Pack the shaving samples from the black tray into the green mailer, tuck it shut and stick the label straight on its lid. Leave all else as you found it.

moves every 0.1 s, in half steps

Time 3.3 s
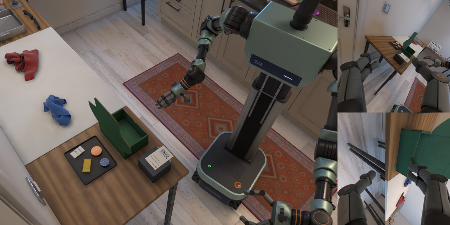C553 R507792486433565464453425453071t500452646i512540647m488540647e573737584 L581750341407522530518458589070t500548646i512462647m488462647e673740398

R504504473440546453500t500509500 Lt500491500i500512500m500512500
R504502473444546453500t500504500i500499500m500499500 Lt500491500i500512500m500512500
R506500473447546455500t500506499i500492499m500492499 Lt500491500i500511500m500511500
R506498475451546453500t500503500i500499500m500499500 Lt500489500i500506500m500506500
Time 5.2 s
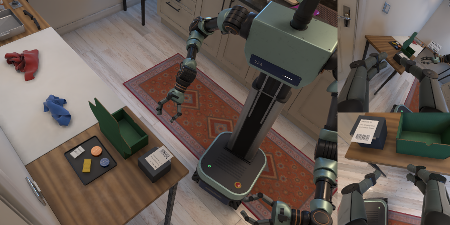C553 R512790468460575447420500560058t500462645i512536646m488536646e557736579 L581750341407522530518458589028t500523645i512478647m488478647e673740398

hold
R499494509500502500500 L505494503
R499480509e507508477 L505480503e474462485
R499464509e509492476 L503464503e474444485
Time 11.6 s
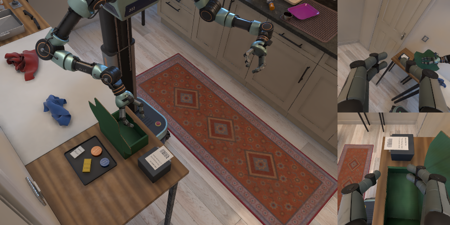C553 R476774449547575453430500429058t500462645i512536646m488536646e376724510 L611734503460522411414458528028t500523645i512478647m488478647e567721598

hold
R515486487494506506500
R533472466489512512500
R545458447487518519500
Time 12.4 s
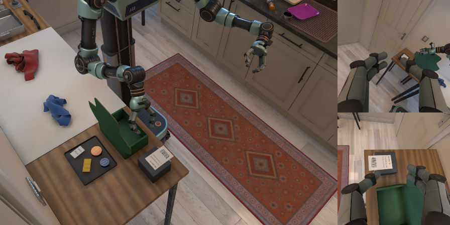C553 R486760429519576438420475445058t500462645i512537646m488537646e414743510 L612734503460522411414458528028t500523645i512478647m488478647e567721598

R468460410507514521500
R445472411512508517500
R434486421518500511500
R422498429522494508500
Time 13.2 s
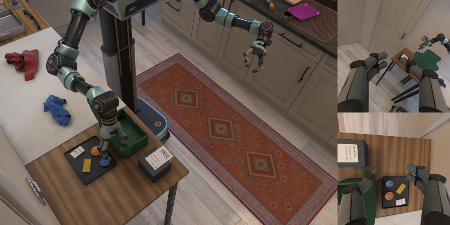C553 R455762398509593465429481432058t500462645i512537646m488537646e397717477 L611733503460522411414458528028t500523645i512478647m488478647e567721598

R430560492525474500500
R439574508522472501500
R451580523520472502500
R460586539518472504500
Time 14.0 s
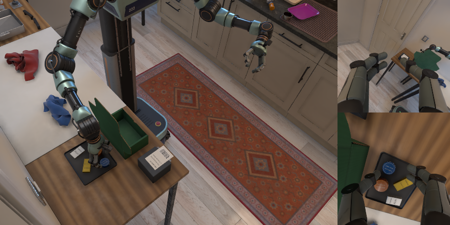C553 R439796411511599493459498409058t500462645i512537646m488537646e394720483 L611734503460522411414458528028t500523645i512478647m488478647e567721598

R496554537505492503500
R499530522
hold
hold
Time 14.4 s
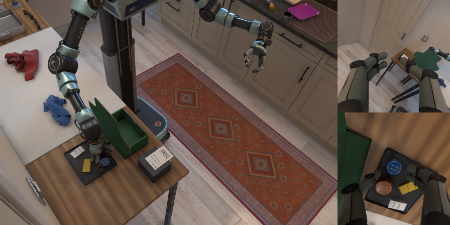C553 R439804416510599496462500407058t500462645i512537646m488537646e395724486 L611734503460522411414458528028t500523645i512478647m488478647e567721598

hold
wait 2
R501494502
R503492501
hold
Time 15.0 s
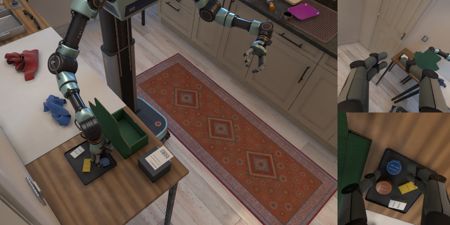C553 R439803416510599496462500407058t500462645i512537646m488537646e395724485 L611734503460522411414458528028t500523645i512478647m488478647e567721598

hold
R499502503
R498522501501498502500
R498542501
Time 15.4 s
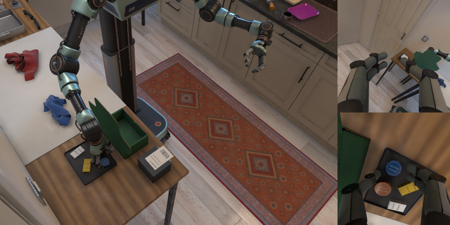C553 R439805415510599496463500407058t500462645i512537646m488537646e397725485 L611733503460522411414458528028t500523645i512478647m488478647e567721598

R498548501
R498542501498500501500
R499526504
hold
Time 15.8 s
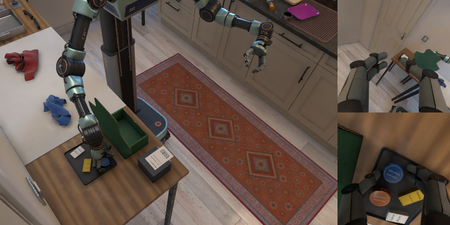C553 R439814415509599496463500407058t500462645i512537646m488537646e403728486 L611734503460522411414458528028t500523645i512478647m488478647e567721598

R499498503
Rt500504500i500496500m500496500
Rt500512500i500488500m500488500
hold
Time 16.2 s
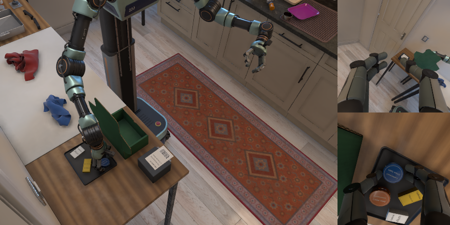C553 R439814415509599496463500407045t500469645i512530647m488531646e403728486 L611734503460522411414458528028t500523645i512478647m488478647e567721598

Rt500501500i500499500m500499500
Rt500503499i500498499m500498499
Rt500507498i500496499m500496499
Rt500510498i500493499m500493499
Rt500508498
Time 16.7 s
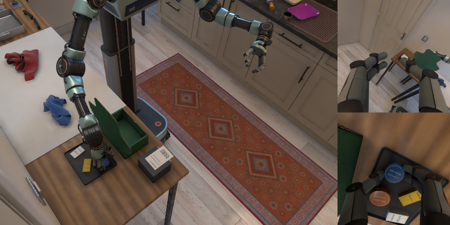C553 R439814415509599496463500407040t500472645i512528646m488528646e403728486 L611734503460522411414458528028t500523645i512478647m488478647e567721598

Ri500493499m500493499
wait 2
R498472501
R497444499499500498500
R498418488498500494500
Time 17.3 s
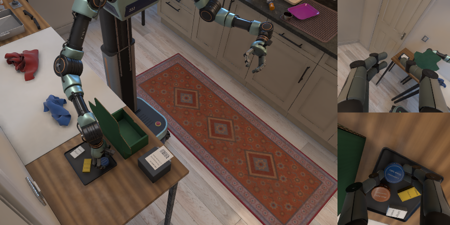C553 R439809415510599496463499407039t500472645i512527646m488528646e399726486 L611734503460522411414458528028t500523645i512478647m488478647e567721598

R499406477497500491500
R507402464494498489500
R518406458493498492500
R530412458489498493500
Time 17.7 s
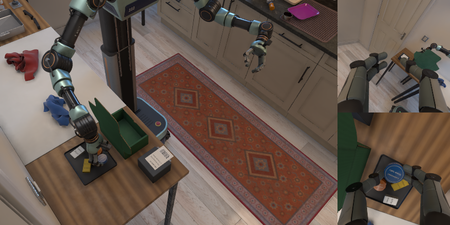C553 R440791408515599492464499407039t500472645i512527646m488528646e392717480 L611733503460522411414458529028t500523645i512478647m488478647e567721598

R542416461485496494500
R554416465484494497500
R561418473483492499500
R569424485480490503500
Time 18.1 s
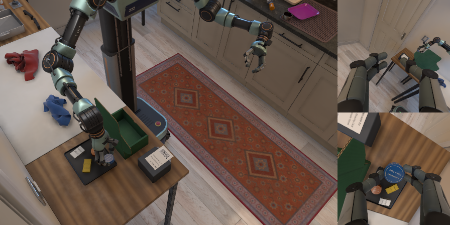C553 R452771399519596482468488406039t500472645i512527646m488528646e395714476 L611734503460522411414458528028t500523645i512478647m488478647e567721598

R575428498479488505500
R578436518477484508500
R573446541476482510500
R563460568476478510500
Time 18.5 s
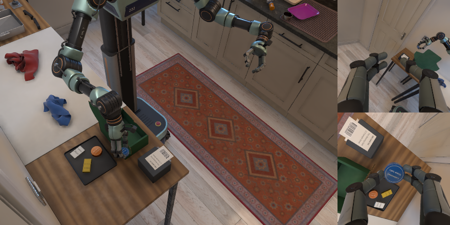C553 R466759400517594469478473406039t500472645i512527646m488528646e403720476 L611734503460522411414458528028t500523645i512478647m488478647e567721598

R548476587480476511500
R527496599489478510500
R511510604495478510500
R498526602503480508500
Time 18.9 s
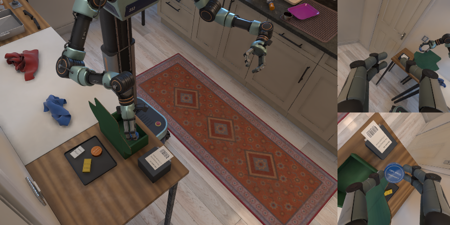C553 R475756422516590460498460408039t500472645i512527646m488528646e402727486 L611734503460522411414458529028t500523645i512478647m488478647e567721598

R490536596509482508500
R482544590513484508500
R477550588517486507500
R472558581523490505500
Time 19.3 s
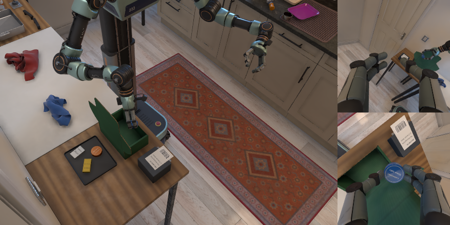C553 R472765442515594470512468406039t500472645i512527646m488528646e395731496 L611734503460522411414458529028t500523645i512478647m488478647e567721598

R469562571525490506500
R467572564530492507500
R470576554532494506500
R475570540529496505500
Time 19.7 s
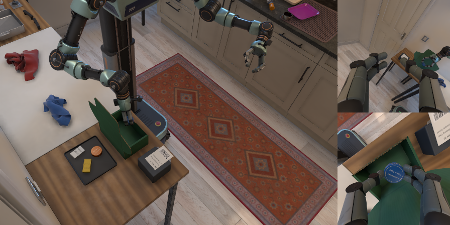C553 R466779455512599488518486403039t500472645i512527646m488528646e391732502 L611733503460522411414458528028t500523645i512478647m488478647e567721598

R482556523522498503500
R491534511
hold
R499498503500500500500
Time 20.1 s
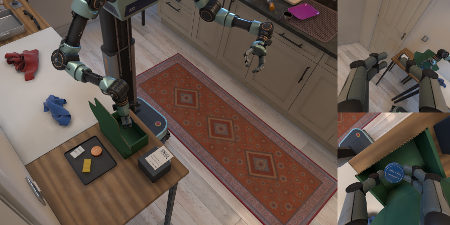C553 R463789459510599502519500402039t500472645i512527646m488528646e392733504 L611734503460522411414458528028t500523645i512478647m488478647e567721598

hold
R498502501
R496522501500502500500
R496544501502502499500
R496562501
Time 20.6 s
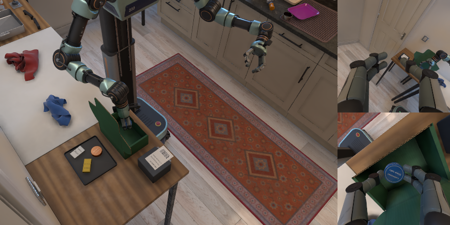C553 R463794459510599502519501402039t500472645i512527646m488528646e393735506 L611734503460522411414458528028t500523645i512478647m488478647e567721598

R500570500
R500568500
R498558501
R498544501
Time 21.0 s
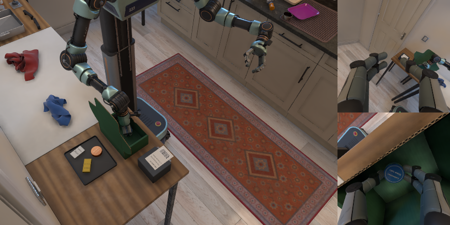C553 R463809459510599503519501402039t500472645i512527646m488528646e399739511 L611734503460522411414458528028t500523645i512478647m488478647e567721598

R499532503t500506499i500495499m500495499
R499516503t500502500i500498500m500498500
Rt500499500i500501500m500501500
Rt500498500i500502500m500502500
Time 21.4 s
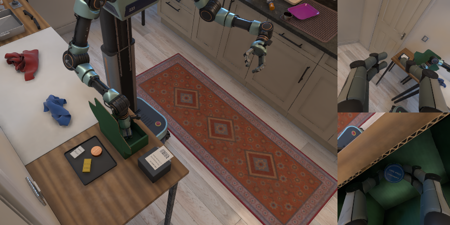C553 R463814459510599503519501402040t500471645i512528647m488528646e401740513 L611734503460522411414458528028t500523645i512478647m488478647e567721598

Rt500497500i500504500m500504500
Rt500496500i500504500m500504500
Ri500504500
Rm500502500
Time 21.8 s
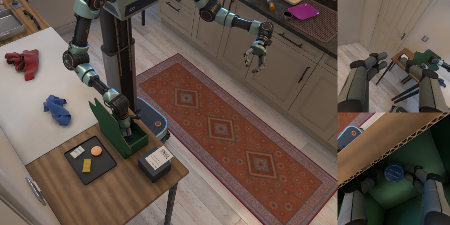C553 R463814459510599502519501402047t500467645i512531647m488532646e401740513 L611734503460522411414458528028t500523645i512478647m488478647e567721598

Ri500502500m500502500
Rt500499500
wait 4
R498500501
hold
hold
hold
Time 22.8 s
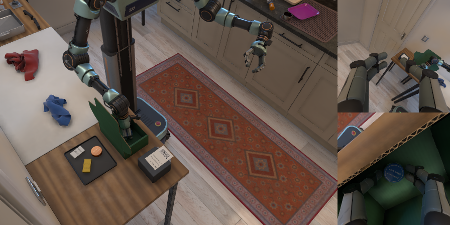C553 R463814459510599502519501402051t500465645i512534647m488534646e401740513 L611734503460522411414458528028t500523645i512478647m488478647e567721598

R499468503
R499434503
R498408501
R498394501t500495500i500504500m500504500
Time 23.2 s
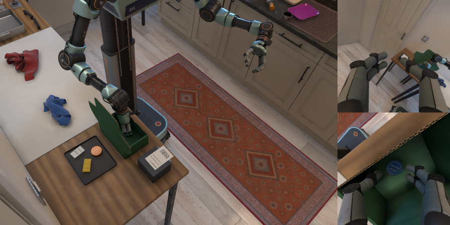C553 R463802459510599502519500402051t500465645i512534647m488534646e396737509 L611734503460522411414458529028t500523645i512478647m488478647e567721598

R501390502500504500500t500488500i500511500m500511500
R505390503498510501500i500511500
R508390504496516501500t500493500
R507392502497522503500
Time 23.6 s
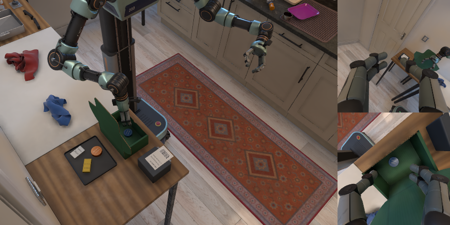C553 R464778459510600499512498401072t500455645i512544647m488544646e389729499 L611734503460522411414458528028t500523645i512478647m488478647e567721598

R505392496499524504500
R501390489499524504500
R491392480498524507500
R482398472499526509500
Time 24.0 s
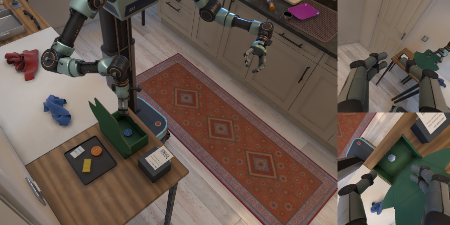C553 R464755457505600496494497400074t500454645i512545647m488544646e389719485 L611734503460522411414458528028t500523645i512478647m488478647e567721598

R470406461499524511500
R458418449503522514500
R446436438503520516500
R437454430503520516500
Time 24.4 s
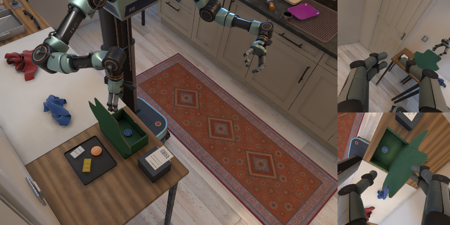C553 R456737446495600497477496403074t500454645i512545647m488544646e387702473 L611734503460522411414458528028t500523645i512478647m488478647e567721598

R427476427503518516500
R423498429504516518500
R422516429504516518500
R423530435503516516500
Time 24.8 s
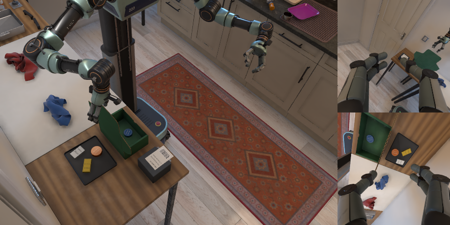C553 R442735431484599502466496406074t500454645i512545647m488544646e384694470 L611733503460522411414458528028t500523645i512478647m488478647e567721598

R425544441503514516500
R428556448503514514500
R431570458500516513500
R434578467499518511500
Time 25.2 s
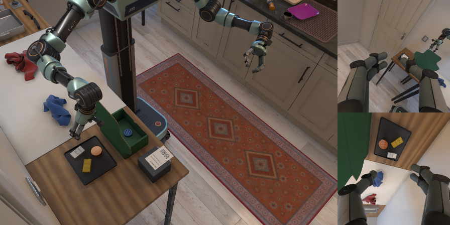C553 R426745418474596507455495411074t500454645i512545647m488544646e386699471 L611734503460522411414458528028t500523645i512478647m488478647e567721598

R438586479500518506500
R444592491499516503500
R451596504496516499500
R459596516494516496500
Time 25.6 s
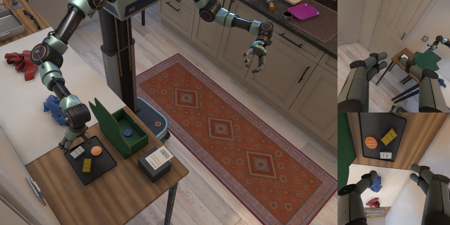C553 R413765413472595512444493417074t500454645i512545647m488544646e386704475 L611734503460522411414458528028t500523645i512478647m488478647e567721598

R465598528495516491500
R470596537494512487500
R478592547492508484500
R484590552494506481500
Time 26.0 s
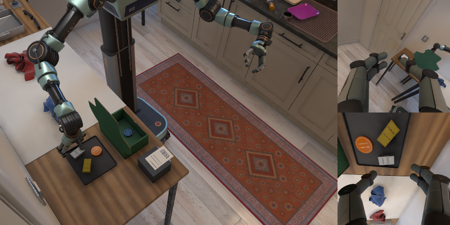C553 R405789421482598510435495424074t500454645i512545647m488544646e379706481 L611734503460522411414458528028t500523645i512478647m488478647e567721598

R488578546494504481500
R493560536495502485500
R497534522
hold
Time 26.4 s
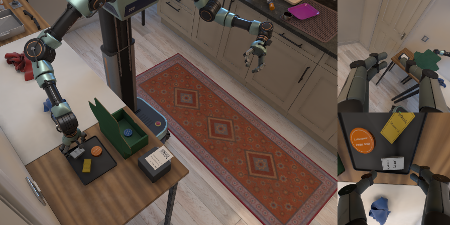C553 R404803428492599507433500426074t500454645i512545647m488544646e376708487 L611733503460522411414458528028t500523645i512478647m488478647e567721598

hold
hold
hold
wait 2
R501496504
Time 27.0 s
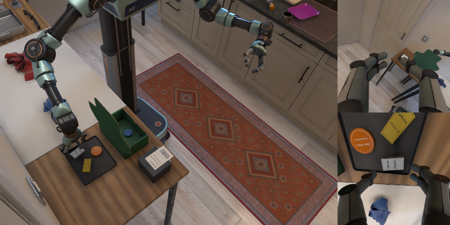C553 R404803428492599507433500426074t500454645i512545647m488544646e376708486 L611733503460522411414458528028t500523645i512478647m488478647e567721598

hold
hold
hold
R499522504499498498500
